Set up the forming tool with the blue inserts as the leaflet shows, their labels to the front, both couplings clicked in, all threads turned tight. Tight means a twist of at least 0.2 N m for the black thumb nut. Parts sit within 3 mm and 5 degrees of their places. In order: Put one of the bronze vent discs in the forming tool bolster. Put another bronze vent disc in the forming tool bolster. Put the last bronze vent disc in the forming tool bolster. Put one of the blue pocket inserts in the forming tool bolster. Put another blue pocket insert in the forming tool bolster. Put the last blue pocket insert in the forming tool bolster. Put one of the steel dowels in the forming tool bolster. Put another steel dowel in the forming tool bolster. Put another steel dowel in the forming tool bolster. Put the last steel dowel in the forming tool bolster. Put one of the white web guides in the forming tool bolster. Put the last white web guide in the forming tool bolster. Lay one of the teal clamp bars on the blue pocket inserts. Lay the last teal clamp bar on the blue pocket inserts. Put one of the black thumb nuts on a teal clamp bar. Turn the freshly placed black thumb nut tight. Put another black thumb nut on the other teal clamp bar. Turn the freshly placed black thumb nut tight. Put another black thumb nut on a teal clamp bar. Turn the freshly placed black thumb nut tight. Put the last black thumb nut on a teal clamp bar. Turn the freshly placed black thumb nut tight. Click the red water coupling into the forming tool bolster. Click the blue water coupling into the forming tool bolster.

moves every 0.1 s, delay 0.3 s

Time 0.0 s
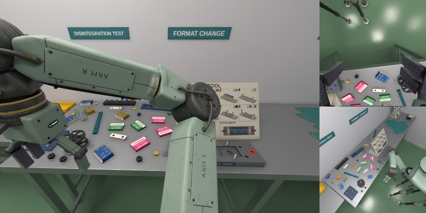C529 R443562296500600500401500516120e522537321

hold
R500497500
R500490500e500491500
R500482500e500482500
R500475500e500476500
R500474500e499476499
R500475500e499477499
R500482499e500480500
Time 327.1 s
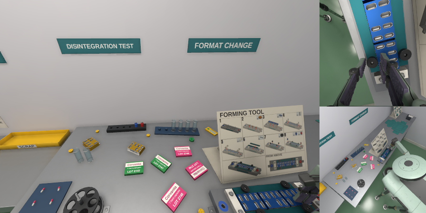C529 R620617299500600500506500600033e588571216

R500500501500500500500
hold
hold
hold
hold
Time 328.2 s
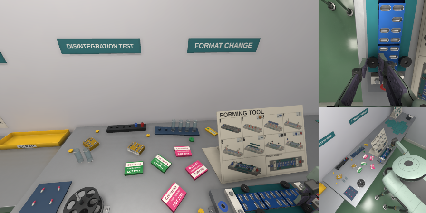C529 R620617299500600500493500600024e588570216

R500500501500559500500
R500500502500559500500
R500500502500558500500
R501500502500558500500
R501500502500559500500
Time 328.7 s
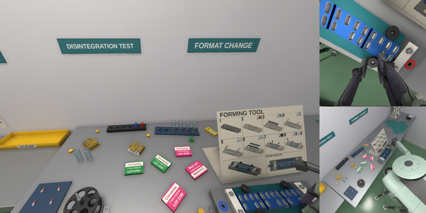C529 R620617299500600500581500558024e587565215

R501500502500559500500
R501500502500560500500
R501500502500560500500
R501500501501559499500
R502500501500559499500
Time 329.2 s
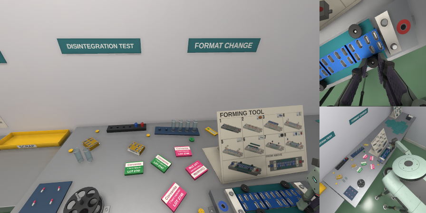C529 R620617299500600499588500453024e585560216

R502500501500560499500
R502500501500559499500e499497500
R502499501500558499500e501504499
R501499500500550500500
R501499500500541500500
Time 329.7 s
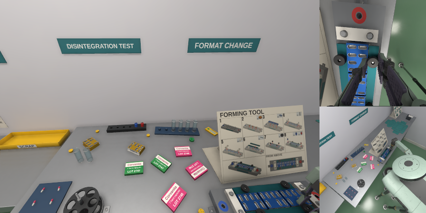C529 R620617299499600500506500400024e584553217

R501499500500525499500
hold
R500499501500503500500
hold
R500499501500502500510
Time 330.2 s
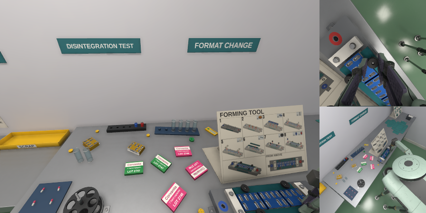C529 R620617299500600500444500417024e583552216

R500499501500501500509
R500500500
hold
hold
R500500500
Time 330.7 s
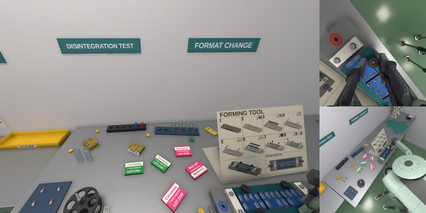C529 R620617299500600500443500418033e583552217

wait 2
R499485501500498500500e500500500
R494469502500494500500e501503499
R478461505500486499500e498496498
R460464509499479499500e495489498
R444474513499472498500
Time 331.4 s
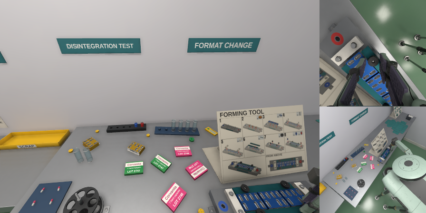C529 R620615299500600500443500418033e583552217

R436487515499470498500
R433496515499468499500
R431499516499465499500
R432500518500463498500
R431501520500461498500
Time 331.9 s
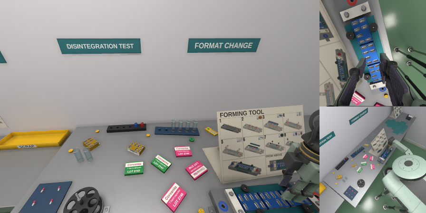C529 R599601304503600500477501403033e581548216

R433501524500460499500
R435501529501459499500
R439501535502458499500e511506553
R440500540502457499500
R445500545502457499500
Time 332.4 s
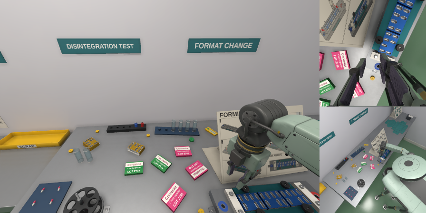C529 R561600315507600503548499412033e584547225

R448500548503457500500
R453501552503457500500
R456501556503457500500
R458500560503456501500
R461500560504459501500
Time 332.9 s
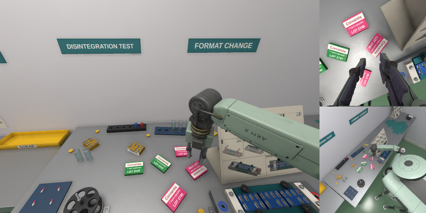C529 R535600334505599510593499463033e586549256

R462500561504460501500
R462501561503460501500
R463501561503462502500
R464501560503464502500
R463500561503466502500e454509549
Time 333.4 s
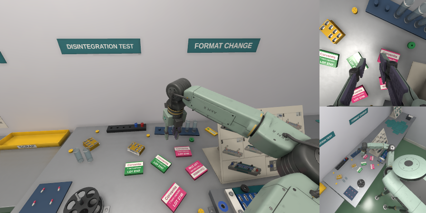C529 R513600364495599515593500536033e577556289

R462500562503467502500e447507547
R464500559503471502500
R467501554502475502500
R473501545502481501500
R481501533502488501500
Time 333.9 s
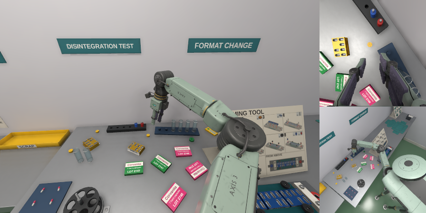C529 R492600397482598509549501587033e555561316

R491500518502494500500
R499500507
R502500502
hold
hold
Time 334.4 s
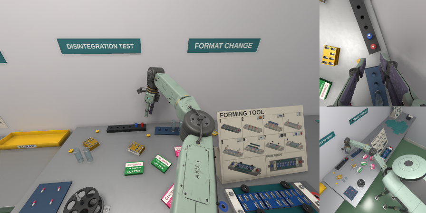C529 R481601413478597505526501597033e529563329

hold
R501500501
R501500501
R501500501
hold
hold
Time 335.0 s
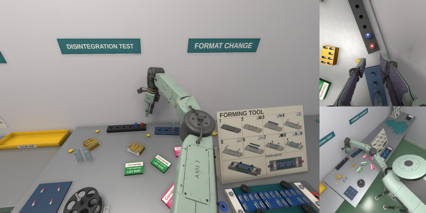C529 R482601414479597506526500596033e529563329

hold
R490507502
R481514504
R475519505
R477520504
R485526502
R494533501
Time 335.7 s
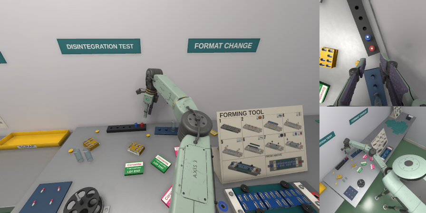C529 R478603415479597506526500596033e526564330

R500532501
R500526500
R500516500
R500510500
R501506500
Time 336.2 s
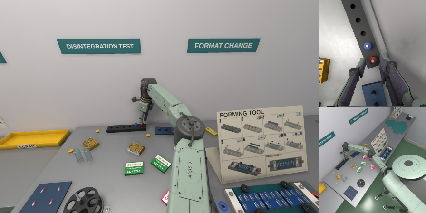C529 R472616416479598506526500596033e524571332

hold
R500501500
hold
R499500500500500500477
hold
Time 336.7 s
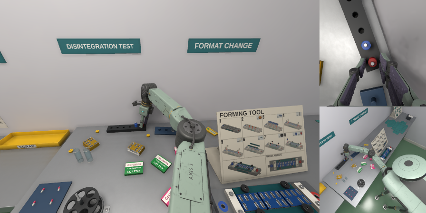C529 R472622416479597506526500596033e526574332

R500500500
hold
hold
hold
hold
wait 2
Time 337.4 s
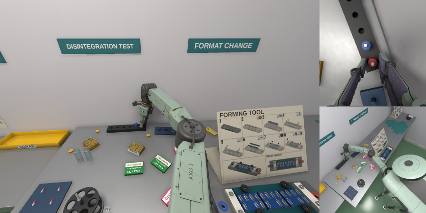C529 R472622416479597506526500596028e525574332

hold
hold
hold
hold
hold
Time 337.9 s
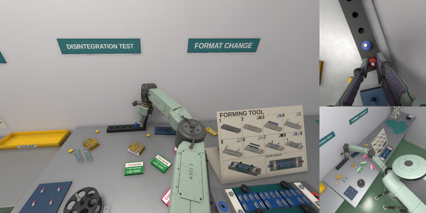C529 R472622416479597506526500596018e525574332

hold
hold
R499500499
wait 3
R505486499
R510470498
R516452496
R519446492
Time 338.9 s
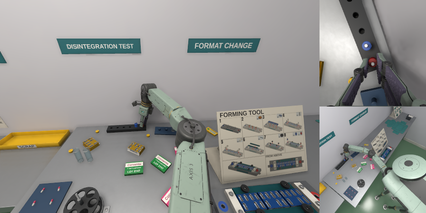C529 R472622415479597506526500596018e526574332

R526453480500505500500
R530468466499510500500
R535484453499514500500
R537495445499517501500
R538501441499519501500
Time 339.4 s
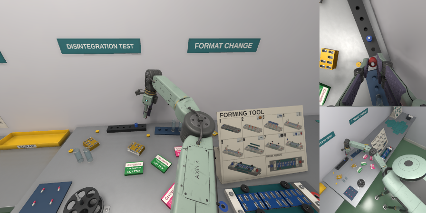C529 R479603413479597507527499596018e532563328

R537501441498520501500
R537501441498522500500
R537500441498523500500
R538501440499524500500
R537501441499524500500
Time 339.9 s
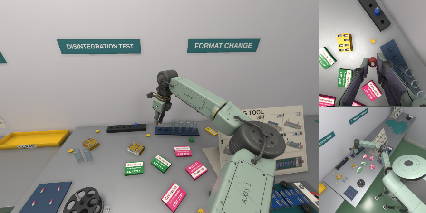C529 R498597385481597514556499583018e564560308

R537501442499525500500
R538500441499527501500e524498434
R540500444499526501500
R544501446499527500500
R548501451498527500500
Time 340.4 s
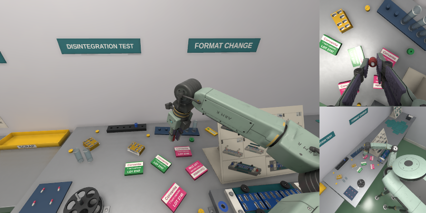C529 R515597358488597520582499557018e583556277

R552501455499528501500
R557501461499528501500
R561500466499527500500
R564500474499527500500
R566500479499527500500
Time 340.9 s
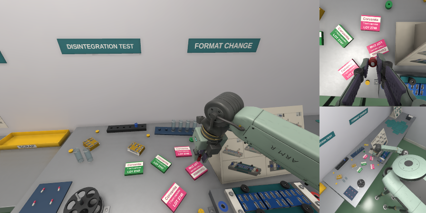C529 R540597329498597523600500509018e590557241

R567500485500526499500
R569500489500526499500
R569501493500525499500
R571500494500525499500
R571500495500524499500
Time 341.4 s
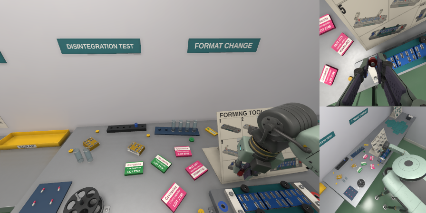C529 R573597316508597521593501463018e586559218

R570500495500523499500
R571501495500522499500
R569501495500520499500
R567503495500518499500
R561506495500515499500
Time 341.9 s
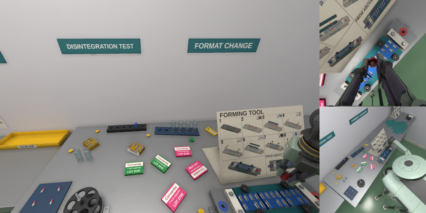C529 R608597313515598515569501428018e585558217

R546511497500511498500
R530515499501508498500
R515512500
R505505501500502499500
hold
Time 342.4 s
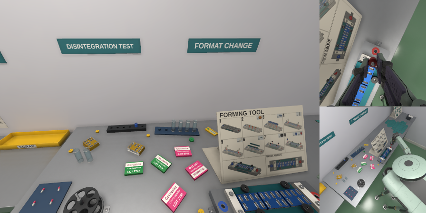C529 R638599310519598510546500411018e588559225

R500500500500500500500
R500501500
R499503500
R499515501e502511498
R499527500
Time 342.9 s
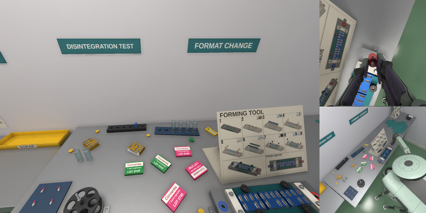C529 R643602310521597509542500409018e588560226

R499531500
R500525500
R500517500
R500512499
R500508500
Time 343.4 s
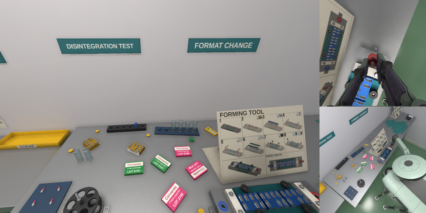C529 R642610310521597509542500409018e589565225

R500506500
R500504500
hold
hold
R500505500
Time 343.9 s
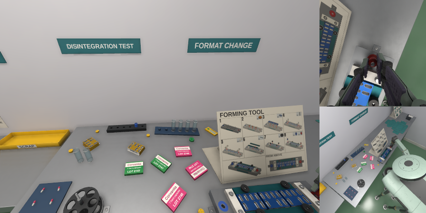C529 R642617310521597510542500409018e590568224

R500509500
R500512500
R500514500
R501516500
R501519500
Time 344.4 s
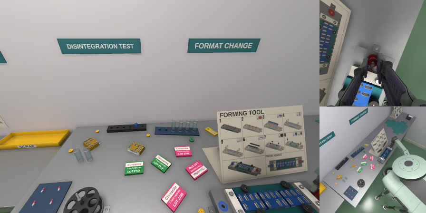C529 R642618310521597510542500409018e590568224

R501520500
R501520500
hold
hold
R500508500
